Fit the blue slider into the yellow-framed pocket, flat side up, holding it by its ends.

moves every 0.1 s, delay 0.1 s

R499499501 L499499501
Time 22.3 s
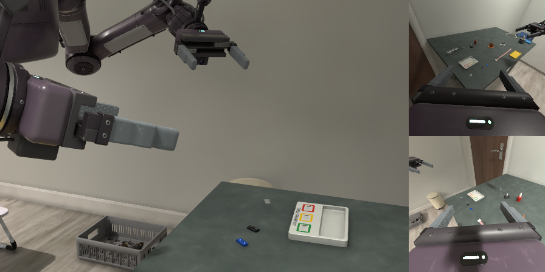C514 R483524366575532559561503421110e363518351 L508521484538536415409495458110e416523564

R502502506499500501500
R507507513498501502484
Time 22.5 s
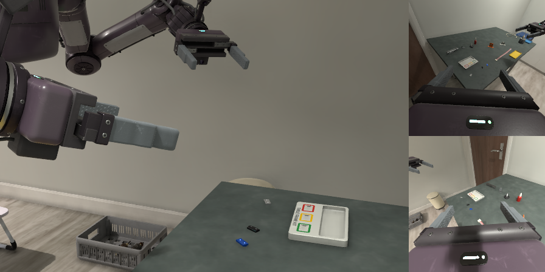C514 R484525367574532559561503421110e363518351 L508521484538536415409495458110e416523565

R513513522496501505500 L499500500
R519519531494502508482
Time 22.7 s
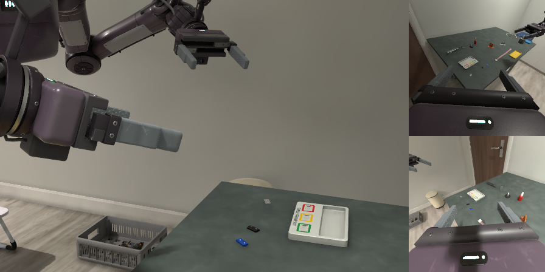C514 R487528371573537557560503420094e365518350 L508521484538536415409495458110e416523565

R522524535493503509500
R522526537492503511482e531501488
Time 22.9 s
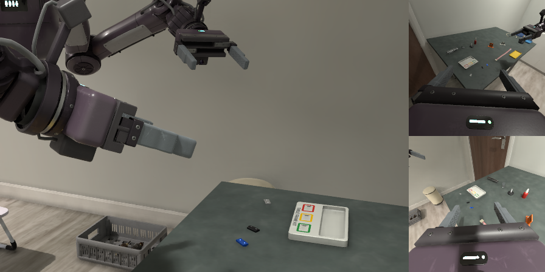C514 R491532377572543554559503419079e367518348 L508521484538536415409495458110e416523565

R522527536491503512500e541503489
R522529535490503512482e548507494
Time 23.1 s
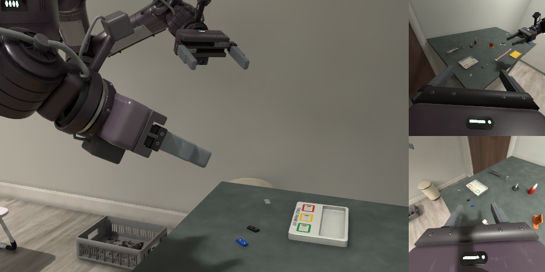C514 R497540387568555549557503418063e379519345 L508521484538536415409495458110e416523564

R522532533490503513500e552512503
R521533531490503513482e554516512
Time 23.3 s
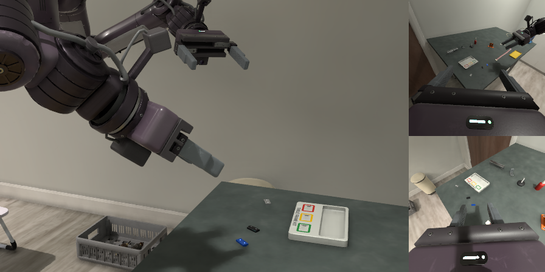C514 R503547395563565543554502416047e390521345 L508521484538536415409495458110e416523564

R520535529491503512500
R518538526492502510500
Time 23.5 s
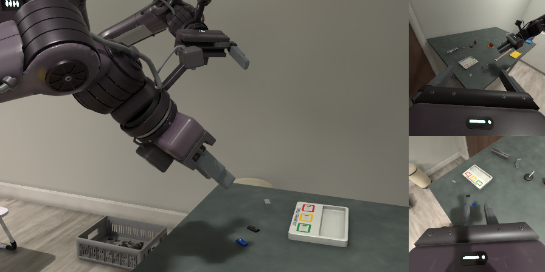C514 R508555401557573537552502415031e401525349 L508522484538536415409495458110e416523564

R515536521493502508500
R511532514495502507500
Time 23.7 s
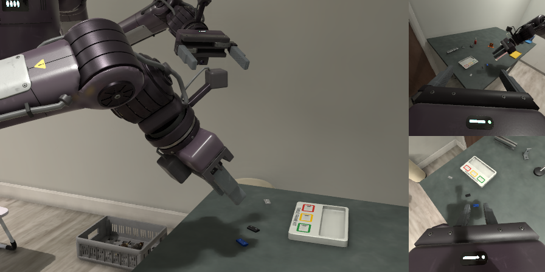C514 R511564406552579532551500414031e409528353 L508522484538536415409495458110e416523564

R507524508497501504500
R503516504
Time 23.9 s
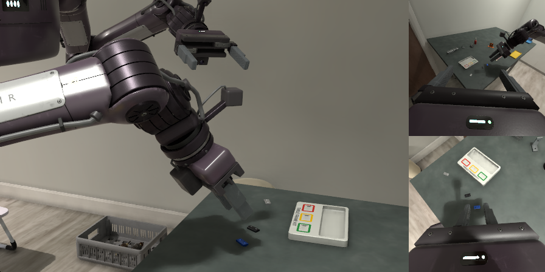C514 R513570408550582529551500414031e412529356 L508522485538536415409495458110e416523564

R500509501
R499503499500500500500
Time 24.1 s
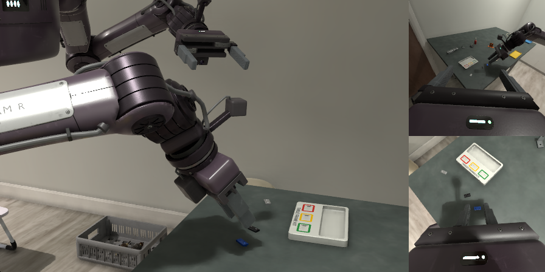C514 R514572409550582529551500414031e412529356 L508522484538536415409495458110e416523564

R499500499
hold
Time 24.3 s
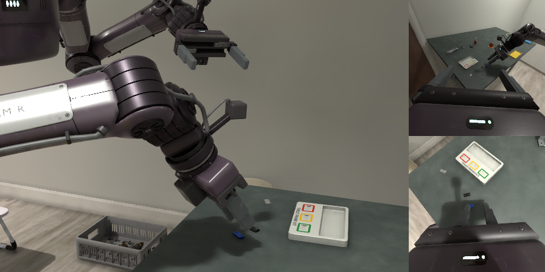C514 R514572409549582529551500414031e412529356 L508521484538536415409495458110e416523564

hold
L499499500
